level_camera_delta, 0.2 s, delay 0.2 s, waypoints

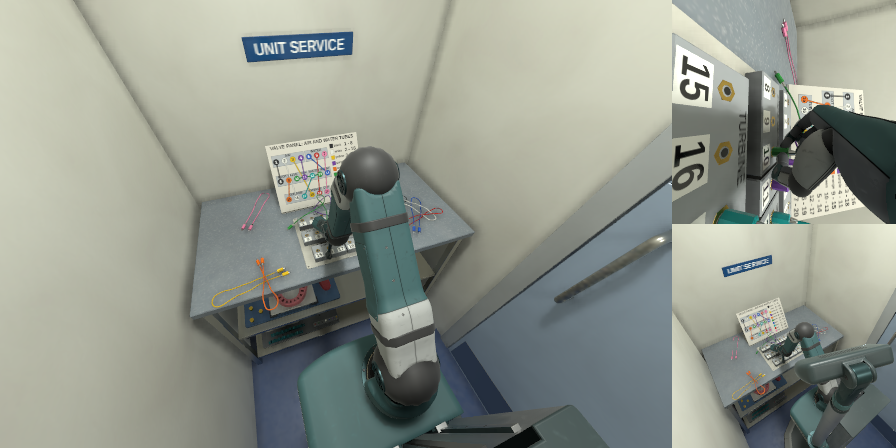R -35 698 631, 29 77 56, -82 -10 57, 1, tips 16 35 106, 18 57 109, 6 45 62. Base. Head -19 47. Camera 740, 0 73 68, 100 0 0

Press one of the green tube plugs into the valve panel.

R500502498499500499501t501494500i499507498m500500508 B499500500 E501500
